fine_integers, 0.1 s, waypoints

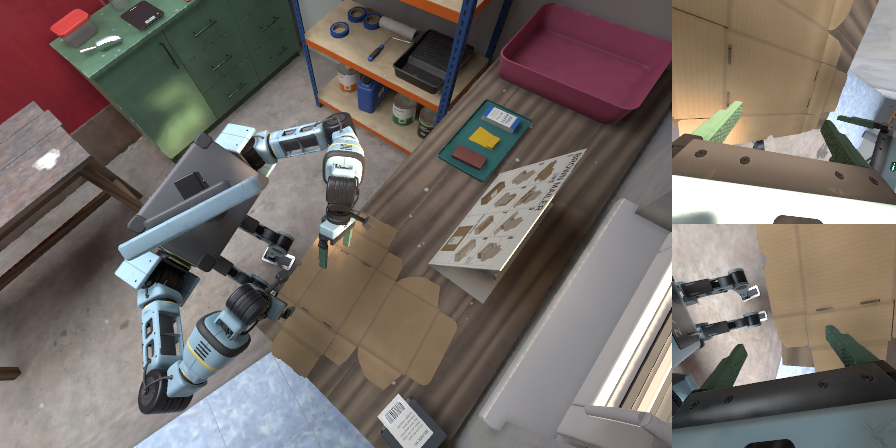R 448 -148 935, -13 21 -97, 99 -5 -14, 110. L 548 47 954, 7 -52 -85, -12 -85 51, 110. Base. Camera 786 -182 1841, -28 32 -91, 88 45 -12
44783,-14814,93509,-21180,-19762,-696,11000,54846,4666,95401,25945,-1362,1416,11000,0,0,0

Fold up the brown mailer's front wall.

45096,-11951,94034,-22026,-20292,-137,11000,54889,4622,95471,25931,-1437,1494,11000,-4,-44,10
